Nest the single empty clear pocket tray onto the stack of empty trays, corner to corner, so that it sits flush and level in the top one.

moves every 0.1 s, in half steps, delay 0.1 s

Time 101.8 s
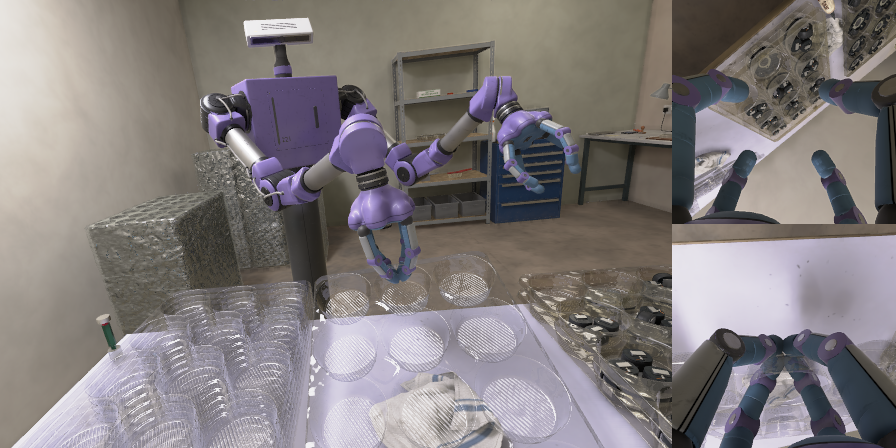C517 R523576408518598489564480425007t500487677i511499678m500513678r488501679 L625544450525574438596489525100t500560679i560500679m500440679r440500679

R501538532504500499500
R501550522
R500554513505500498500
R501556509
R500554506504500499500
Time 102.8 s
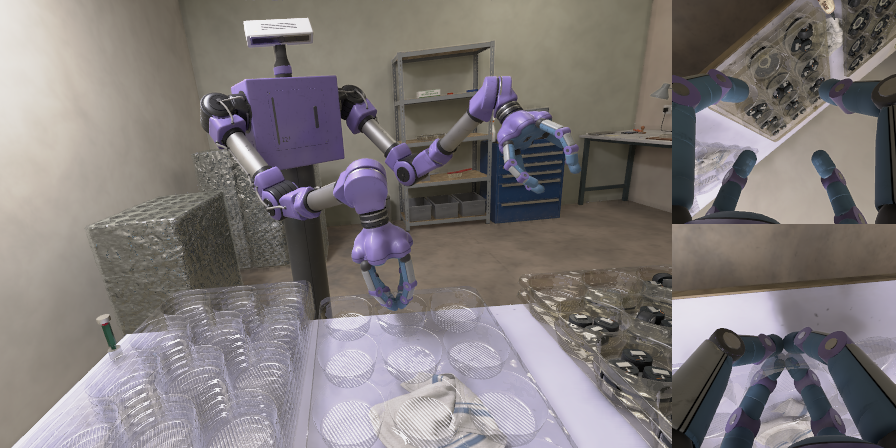C517 R523599416517598493563483425008t500486678i514498680m500513678r488502679 L625544450525574438596489525100t500560679i560500679m500440679r440500679

R499520502503500497500t501507496i484509490m500488493r514494492
R499512502t501508496i482510489m500487493r515493492
R500508500t501508496
R500504500505500498500t501508496i482510489
Rt501508495m500487492r515492492
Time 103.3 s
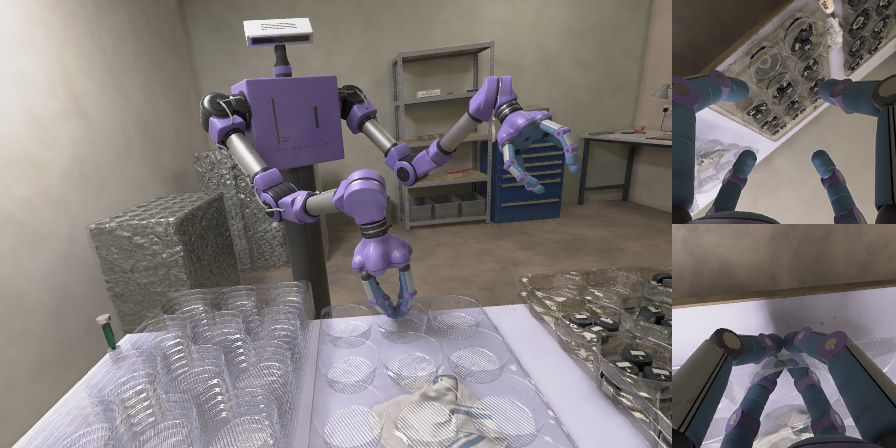C517 R523604416518598493563483424008t500485678i514498680m500513678r488502679 L625544450525574438596489525100t500560679i560500679m500440679r440500679

hold
R502500501
hold
Rt501509495r514491492
R500498500
R499496502
R501494504505500498500
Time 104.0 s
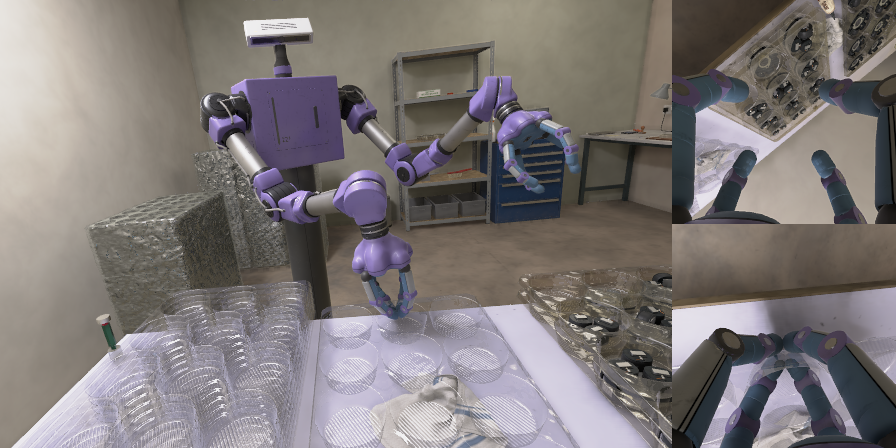C517 R523603416518598493563484424008t500485678i514498680m500513678r488502679 L625544450525574438596489525100t500560679i560500679m500440679r440500679

R502490507507500498500
R500490511509500499500t501509495i481509488m501487493
R501494515511500498500t501508496
R500502517511500498500t501509495
R500506513t501509495
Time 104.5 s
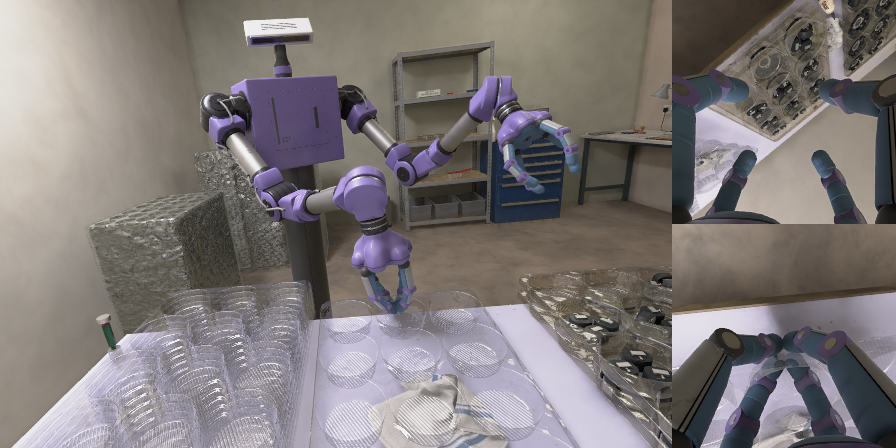C517 R523601419518598498563487424008t500485679i514497680m500513678r488502679 L625544450525574438596489525100t500560679i560500679m500440679r440500679

R499510510507500498500t501509495r514490493
R500508506t501509495i481507488m501488493r513493493
R501504503503500499500t501504498i491504495m500494497r506496497
Rt500500499i500501500m500501500r500499500
Rt500498500i502501500m500502500r498500500
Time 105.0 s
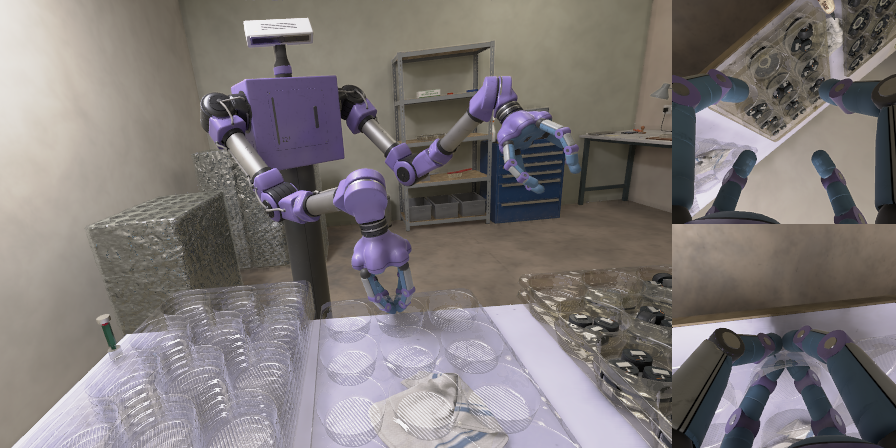C517 R523603421517598499563488423009t500484679i515496680m500513678r488502679 L625544450525574438596489525100t500560679i560500679m500440679r440500679

R498502499t500496500i504501500m500504500r496500500
Rt500489500i513503499m500512500r485499500
Rt500486499i515504498m500512500r481498500
Rt500492500i514505498m500510501r481497500
Rt500498500r490497501
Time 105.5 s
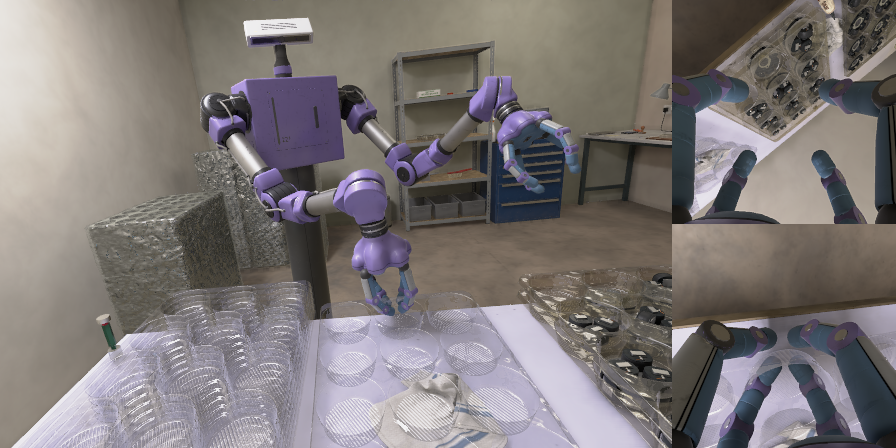C517 R523603421518598500563489423033t500471678i527498679m500524678r474502678 L625544450525574438596489525100t500560679i560500679m500440679r440500679

Ri500501501r500499501
Rt500502500i497500501r504500501
Rt500501500i496500501
Rt500499500i499500500m500502500r501500500
R500492500t500498500
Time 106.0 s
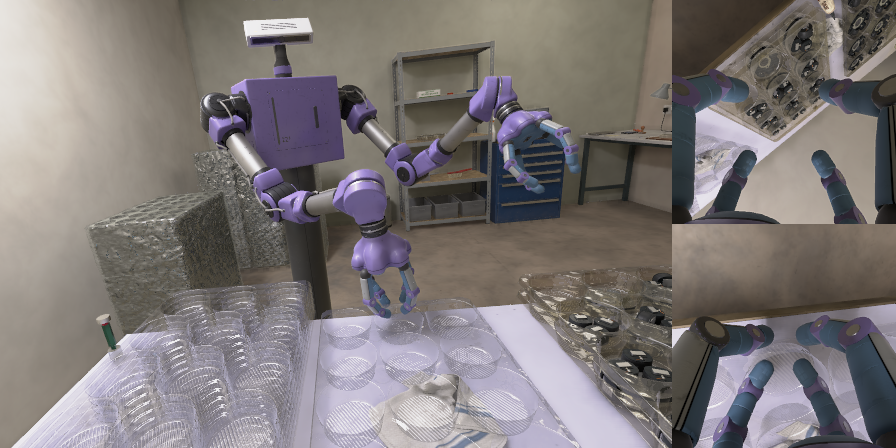C517 R523603421518598500563489423036t500472679i529500679m500527679r471500679 L625544450525574438596489525100t500560679i560500679m500440679r440500679

R500482500
R500470500t500494500i505500500m500506500r494500500
R500464500t500498500i502500500m500502500r498500500
R499450496499500502500t500488500i512500500m500513500r488500500
R496434488497500501500t500483500i518500500m500518500r483500500
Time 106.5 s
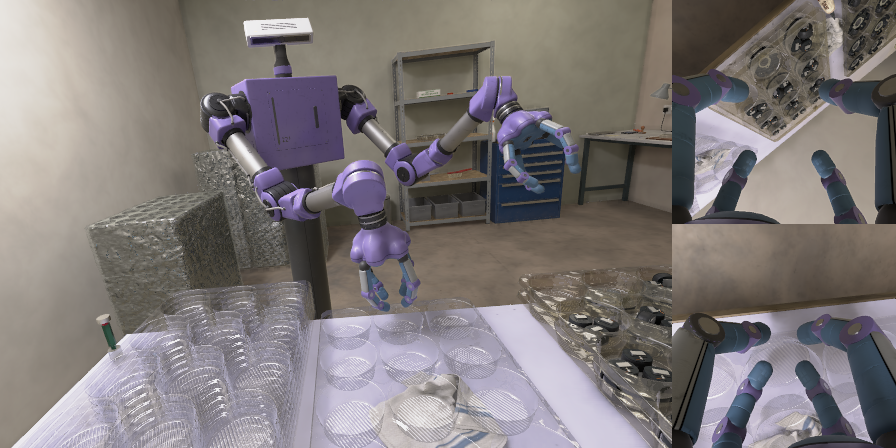C517 R523596421518598500563488423045t500467679i532500679m500532679r468500679 L625544450525574438596489525100t500560679i560500679m500440679r440500679

R490438469496498501500r484500500
R477454443493498502500
R471476426490498503500
R469490419489498502500
R469500419489498502500
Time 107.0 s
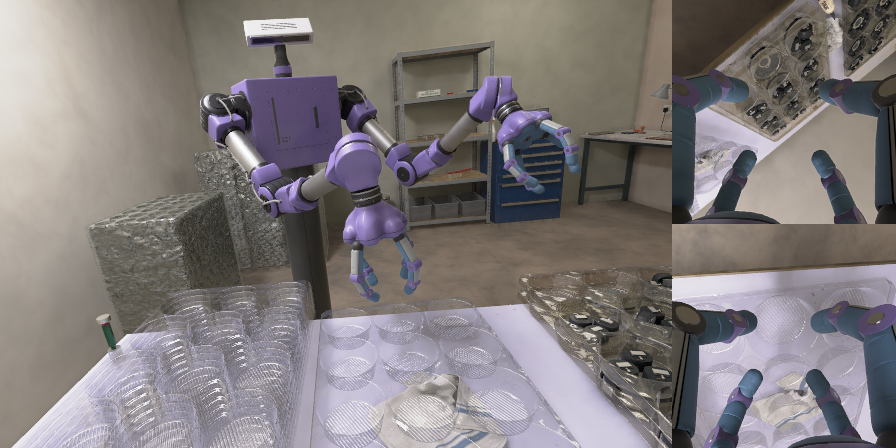C517 R519584408517598494565485425080t500450679i550500679m500550679r451500679 L625544450525574438596489525100t500560679i560500679m500440679r440500679

R467504419487500502500
R467506419485500501500
R467506419485498501500
R469506419487498502500
R471506424489498502500
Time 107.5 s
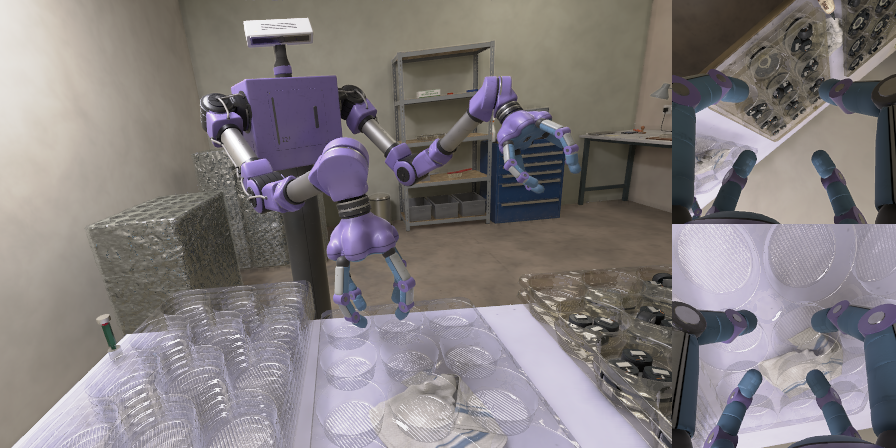C517 R510585385515598483566478428080t500450679i550500679m500550679r450500679 L625544450525574438596489525100t500560679i560500679m500440679r440500679

R477504439489498500500
R483504458489498500500
R490502475
hold
hold
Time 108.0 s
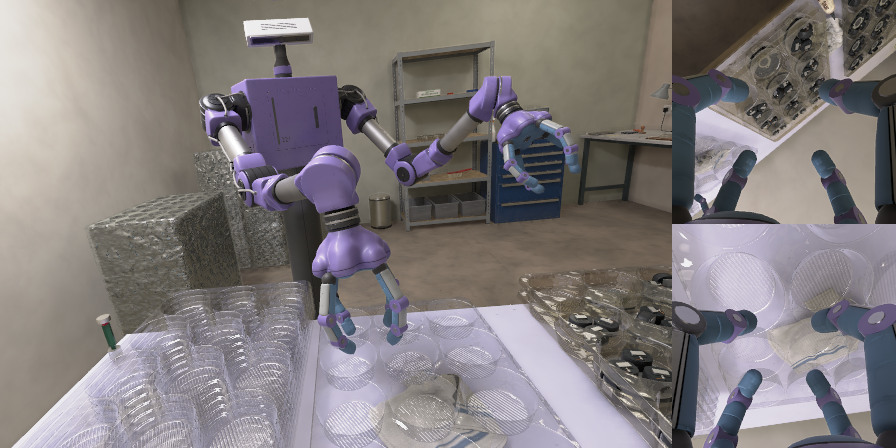C517 R505586373514596477567474431080t500450679i550500679m500550679r450500679 L625544450525574438596489525100t500560679i560500679m500440679r440500679

hold
R502504501t500501500i498500500m500499500r502500500
R505510493498500499500t500505500i495500500m500495500r506500500
R507520486i495500500
R512534479497500501500t500505500i495500500m500495500r505500500
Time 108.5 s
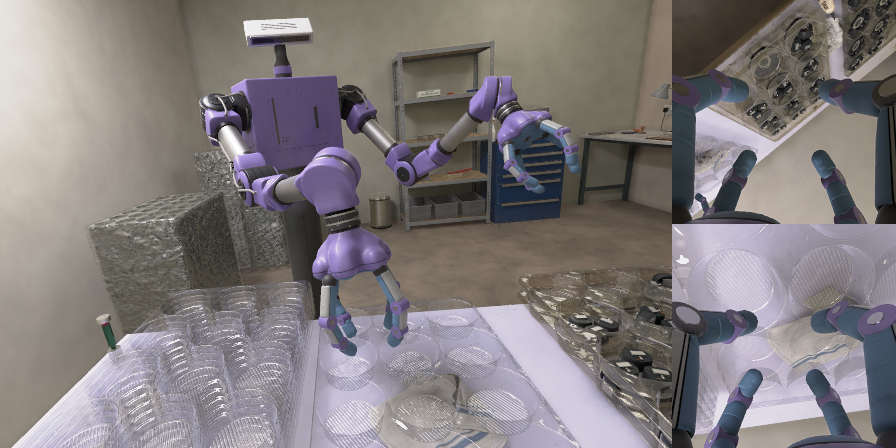C517 R506587372514596476567473431075t500453679i547500679m500547679r454500679 L625544450525574438596489525100t500560679i560500679m500440679r440500679

R515548476t500501500i499500500m500499500r502500500
R513554481497498501500t500504499i494500498m500495499r506500498
R507554487t500502500i498500500m500498500r501500500
R504546495t500503499i495500498m500495498r505500498
R501534498t500499501i501500501m500501501r499500501
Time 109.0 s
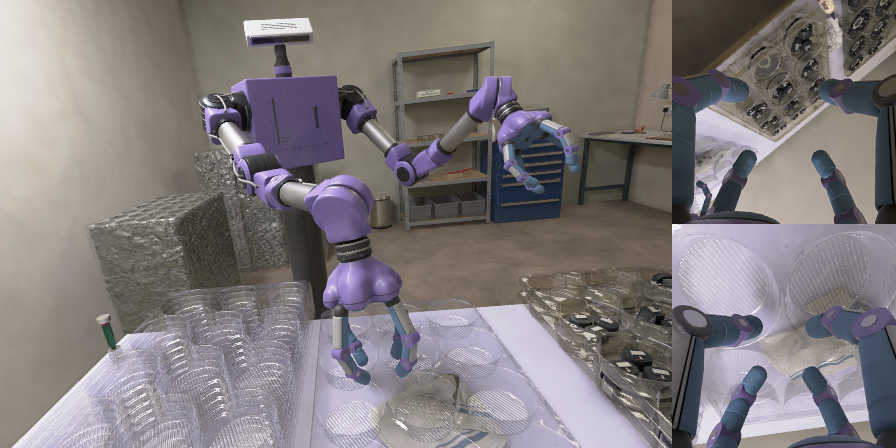C517 R509600367513596475568473432065t500458678i542500678m500542678r459500678 L625544450525574438596489525100t500560679i560500679m500440679r440500679

R500524500t500500501i501500501m500500501
R500520500
R500512500r499500500
R500506500r499500500
hold
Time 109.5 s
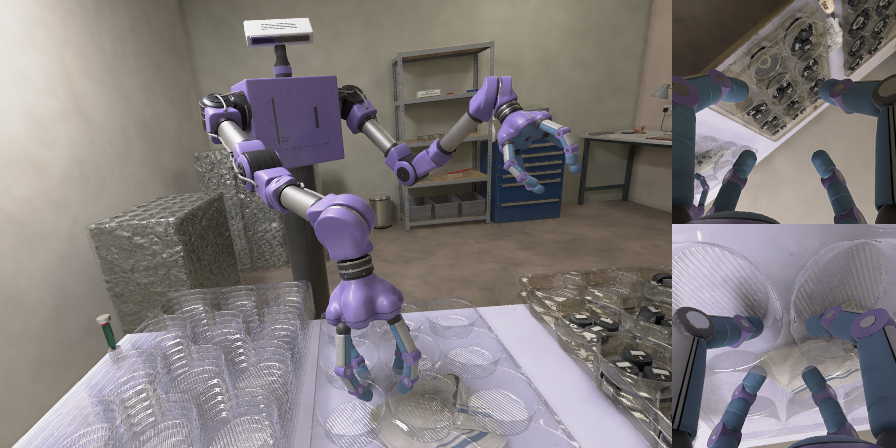C517 R509605367513596475568473432064t500458679i543500679m500542679r458500679 L625544450525574438596489525100t500560679i560500679m500440679r440500679

Rt500506500i494500500m500494500r505500500
hold
Rt500506500i494500500m500494500r505500500
Rt500499500i494500500m500499500r501500500
Rt500499499i494500499
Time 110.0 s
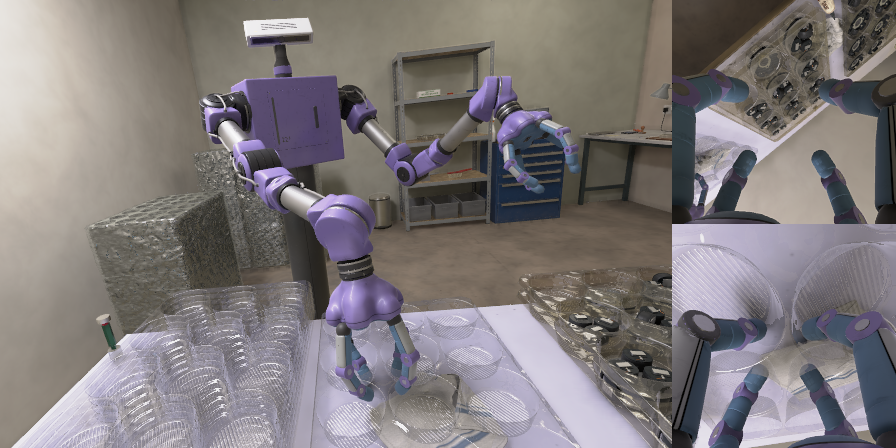C517 R509606367513596475568473432056t500463680i537500679m500539680r461500679 L625544450525574438596489525100t500560679i560500679m500440679r440500679

Rt500502499i499500499m500497499r502500499
Rt500508498i495500497m500491497r508500497
Rt500511496i489500495m500486494r513500495
Rt500513495i485500494m500482493r517500494
hold
Rr515499494
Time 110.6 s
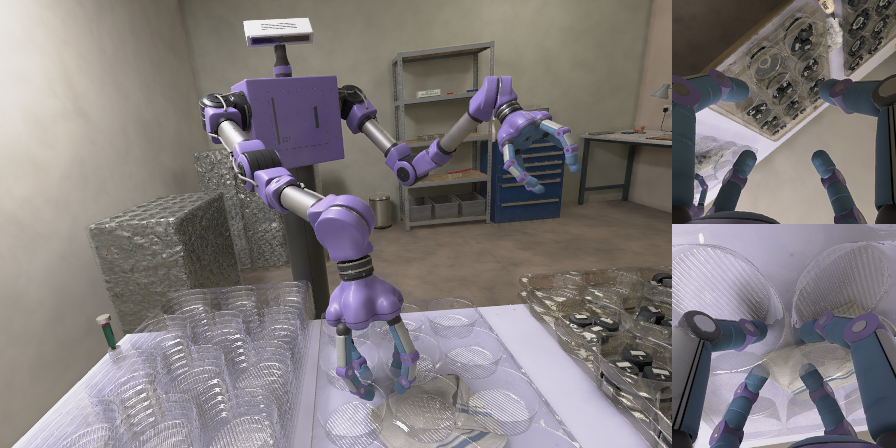C517 R509606367513596475568473432053t500464679i534500678m500537679r463500679 L625544450525574438596489525100t500560679i560500679m500440679r440500679

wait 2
R500492500
R500484500
R501478503
R501474503
R501462503
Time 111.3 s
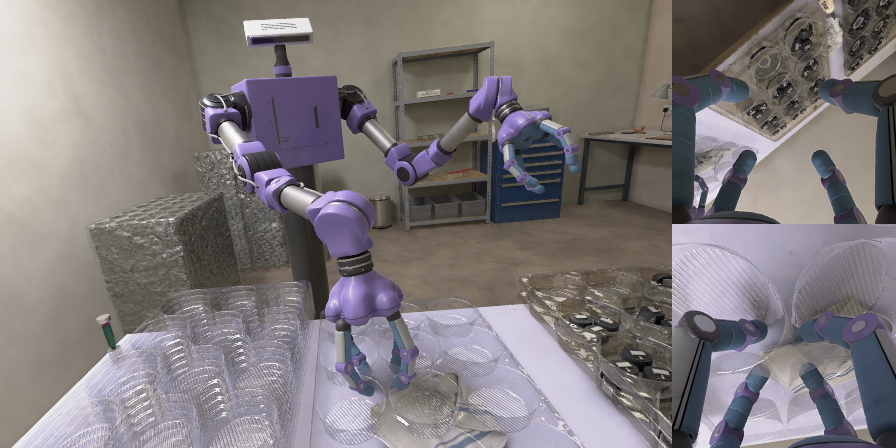C517 R509603368513596475568473432053t500464679i535500679m501537679r464500678 L625544450525574438596489525100t500560679i560500679m500440679r440500679

R501452504
R500448506
R501450504
R501460503
R501472503i485500493m498484493
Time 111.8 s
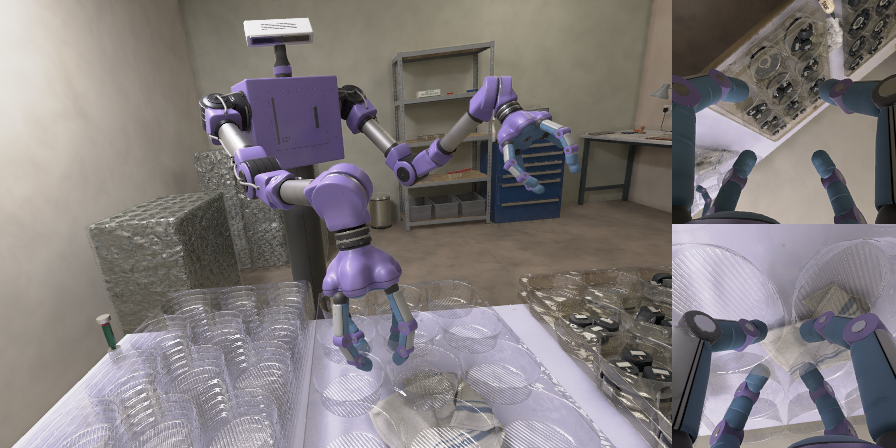C517 R509590369513596475568473432053t500464679i535500679m501537679r464501678 L625544450525574438596489525100t500560679i560500679m500440679r440500679

R499486502
hold
hold
R500498500501500498500
hold
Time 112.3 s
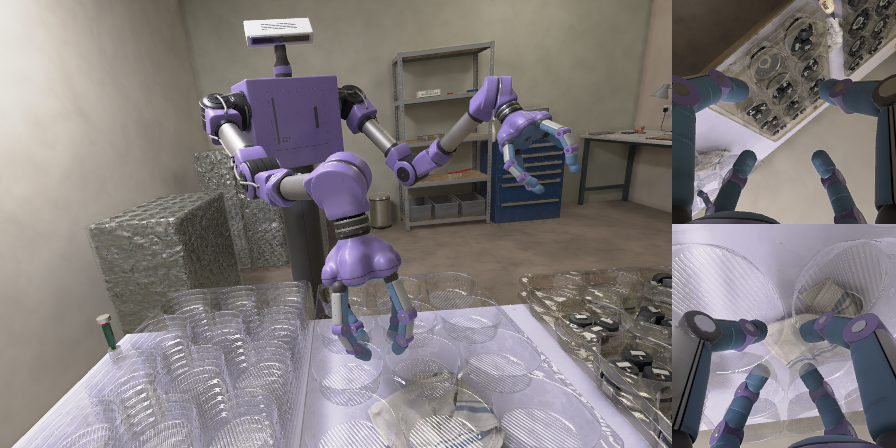C517 R509588369513596475568473432053t500464679i535500679m501537679r464500678 L625544450525574438596489525100t500560679i560500679m500440679r440500679

Rr514498495
hold
R500496506501500498500
R501492515503498497500
R502488530507494498500
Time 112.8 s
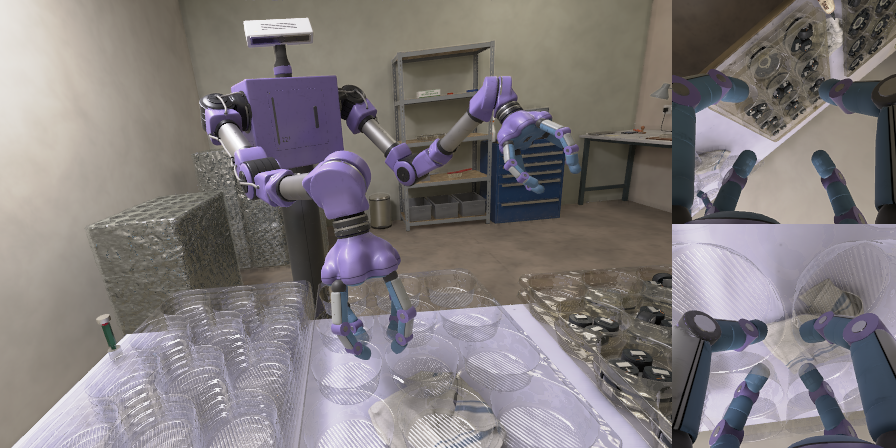C517 R509588371514596476568473432053t500464679i534500678m500537679r463500679 L625544450525574438596489525100t500560679i560500679m500440679r440500679

R500482542511492500500
R502480556513490498500
R502480560515488499500
R503482563515488499500
R505484563513488500500
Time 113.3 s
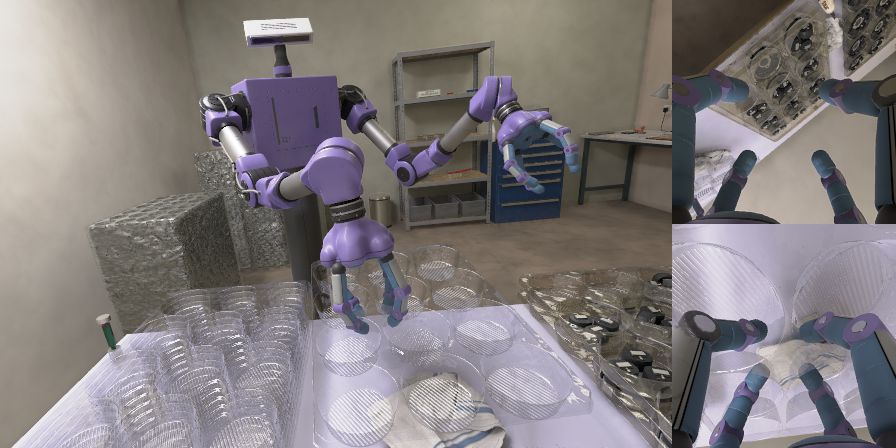C517 R509583385516598488574480436053t500464679i534500678m500537679r463500679 L625544450525574438596489525100t500560679i560500679m500440679r440500679

R507488566513488500500
R507490564511488500500
R505494563508486501500
R505496563508486501500
R507496564508488501500
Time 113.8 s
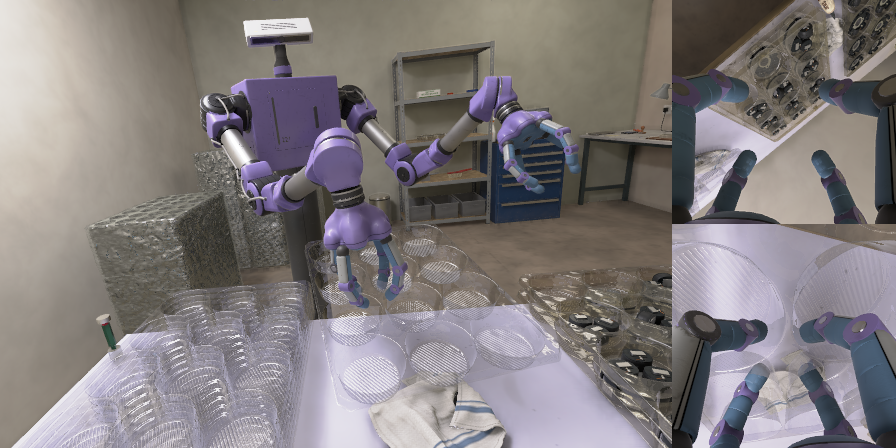C517 R510581403516599497581486444053t500464679i534500678m500537679r463500679 L625544450525574438596489525100t500560679i560500679m500440679r440500679

R507498564508488501500
R511500565508488501500
R512502563508490501500
R515512560508492501500
R512522555508494503500
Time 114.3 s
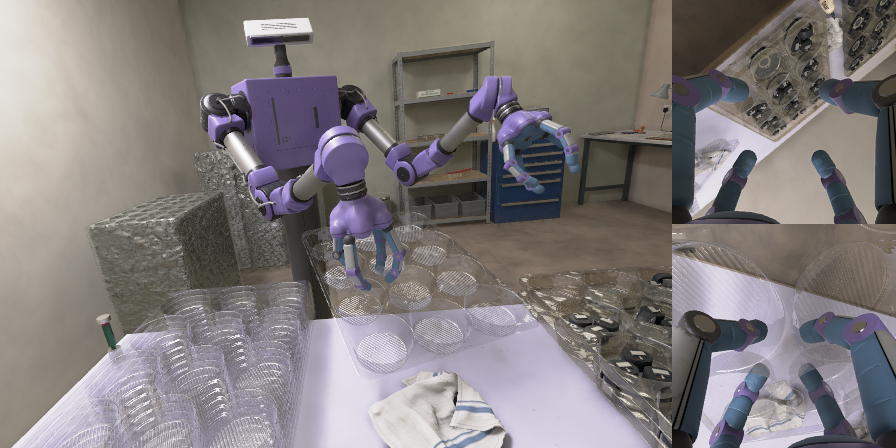C517 R513582420514599504586490451053t500464679i534500678m500537679r463500679 L625544450525574438596489525100t500560679i560500679m500440679r440500679

R511530536508498503500
R508534513508500501500
R505530493508500501500
R503518480508502501500i486499494m501484493
R500500470506504500500
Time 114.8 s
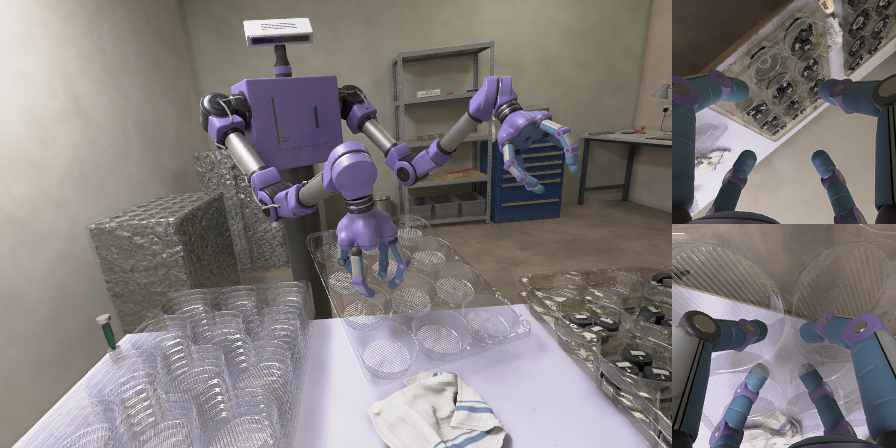C517 R514590423512599511587495451053t500464679i534500678m500537679r463500679 L625544450525574438596489525100t500560679i560500679m500440679r440500679

R494492462506504500500
R494488458506504500500
R494490458
R492492461503502499500
R492492463503504499500
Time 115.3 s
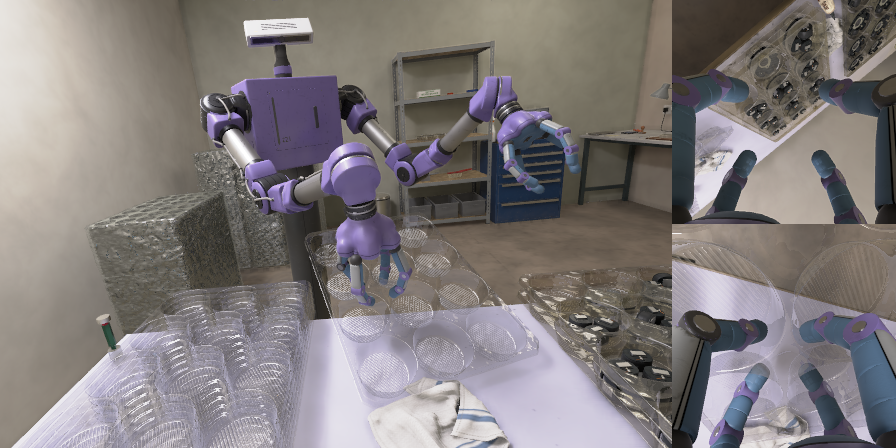C517 R513588412511598516585499448053t500464679i534500678m500537679r463500679 L625544450525574438596489525100t500560679i560500679m500440679r440500679

R492494461
R494498464501504498500
R495500466499506497500
R495498466498506499500
R496500469498506499500
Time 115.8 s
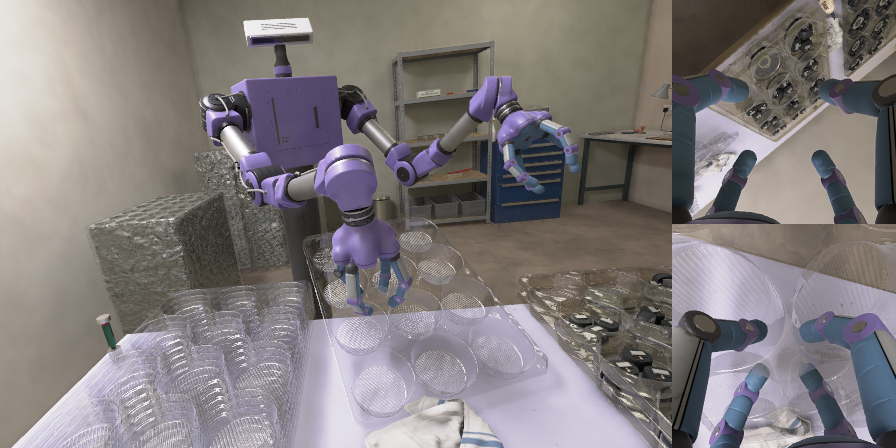C517 R511588403511598516583499445053t500464679i534500678m500537679r463500679 L625544450525574438596489525100t500560679i560500679m500440679r440500679

R496500469499506497500
R495502473497506497500
R498502476496506499500
R499502485496506499500
R500500489
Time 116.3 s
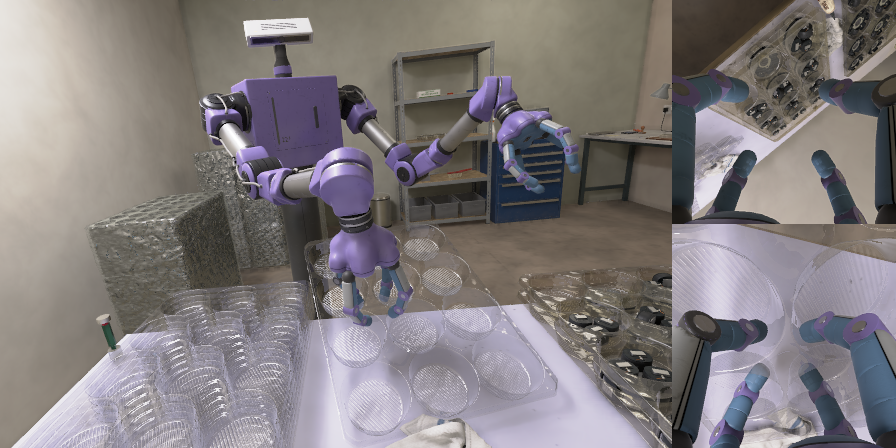C517 R511588396513598513580498440053t500464679i534500678m500537679r463500679 L625544450525574438596489525100t500560679i560500679m500440679r440500679

hold
hold
hold
hold
R501500503498502499500
R501504504496504499500
